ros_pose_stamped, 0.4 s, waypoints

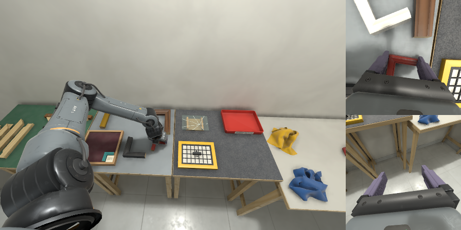R 382 -226 40, 68 52 -52, 67 -73 14, 94. L 346 546 27, 19 25 -95, 80 -60 0, 75. Base. Head 63 49. Camera 196 70 824, 30 59 -75, 89 -45 0
right_pose: {position: {x: 0.3820, y: -0.2264, z: 0.0400}, orientation: {x: -0.799, y: -0.347, z: -0.476, w: 0.119}}
right_gripper: {position: 0.0940}
left_pose: {position: {x: 0.3456, y: 0.5461, z: 0.0270}, orientation: {x: -0.883, y: -0.443, z: -0.140, w: 0.071}}
left_gripper: {position: 0.0753}
base: {forward: 0.0000, left: 0.0000, turn_left: 0.000}
head: {pan: 1.098, tilt: 0.850}

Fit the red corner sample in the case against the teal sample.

right_pose: {position: {x: 0.3820, y: -0.2263, z: 0.0400}, orientation: {x: -0.799, y: -0.347, z: -0.476, w: 0.119}}
left_pose: {position: {x: 0.3387, y: 0.5481, z: 0.0729}, orientation: {x: -0.883, y: -0.443, z: -0.141, w: 0.070}}
left_gripper: {position: 0.0656}
base: {forward: 0.0003, left: -0.0001, turn_left: 0.000}
head: {pan: 1.097, tilt: 0.850}
